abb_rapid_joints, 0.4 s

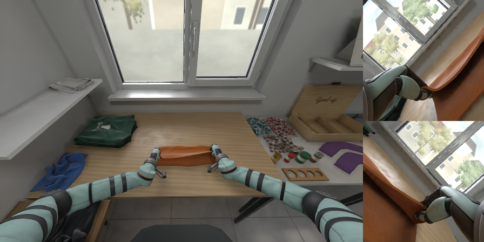R joints 31 42 -63 88 -20 -50 111, 533 -187 899, 53 5 -85, 84 8 53, 0, tips 13 28 105, 19 41 105, 3 42 107. L joints 32 37 -68 93 -16 -63 114, 506 136 899, 53 -4 -84, -84 6 -54, 0, tips 12 -29 106, 15 -40 105, 6 -39 106. Torso joints 392. Base. Head 0 40. Camera 85 0 1532, 75 0 -66, 0 -100 0
T_ROB_R: MoveAbsJ [30.5,41.6,-62.9,88.4,-19.6,-49.7,110.5], vmax, fine, tool0;
T_ROB_R: g_MoveTo 0.5;
T_ROB_R: Set_thumb [13.3,28.4,105.3];
T_ROB_R: Set_index [19.2,41.3,105.2];
T_ROB_R: Set_middle [2.8,41.6,106.6];
T_ROB_L: MoveAbsJ [31.6,37.0,-68.0,92.5,-16.0,-63.0,114.4], vmax, fine, tool0;
T_ROB_L: g_MoveTo 0.0;
T_ROB_L: Set_thumb [12.2,-28.9,106.1];
T_ROB_L: Set_index [14.7,-40.4,104.6];
T_ROB_L: Set_middle [6.1,-38.5,105.8];
Set_torso [391.7];
Set_base [0.0,0.0,0.0];
Set_head [0.1,40.1];

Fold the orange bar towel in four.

T_ROB_R: MoveAbsJ [29.0,40.7,-62.6,87.2,-23.3,-49.1,112.2], vmax, fine, tool0;
T_ROB_R: g_MoveTo 0.0;
T_ROB_R: Set_thumb [14.9,51.0,96.5];
T_ROB_R: Set_index [15.7,27.6,98.6];
T_ROB_R: Set_middle [4.1,32.7,101.7];
T_ROB_L: MoveAbsJ [30.2,36.3,-68.3,91.4,-19.4,-62.7,116.1], vmax, fine, tool0;
T_ROB_L: Set_thumb [14.3,-54.8,96.0];
T_ROB_L: Set_index [16.7,-28.6,99.2];
T_ROB_L: Set_middle [3.8,-31.3,101.2];
Set_base [0.1,-0.1,0.0];
